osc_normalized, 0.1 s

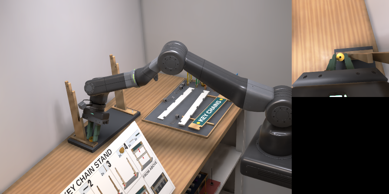R 778 247 57, 4 42 -90, 99 -10 0, 25. Base. Camera -242 1352 1107, 47 -72 -51, -86 -51 -8

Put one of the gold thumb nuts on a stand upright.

[0.000, 0.000, -0.014, 0.000, 0.000, 0.000, 1.00, 0.000, 0.000, 0.000]
